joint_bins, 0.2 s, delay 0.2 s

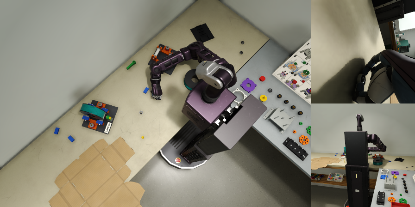R joints 52 25 -84 96 100 -67 -120, 328 60 1, 10 49 -87, -98 20 0, 9, tips 15 24 90, 16 53 91, 5 37 54, -8 34 48, -18 33 44. Torso joints 692. Base. Camera -3 358 1305, 21 -20 -96, -70 -71 -1

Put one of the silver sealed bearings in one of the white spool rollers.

137 133 134 144 132 124 144 0 128 128 128 128 128 128 128 129 127 128 128 128 128 128 127 128 128 128 128
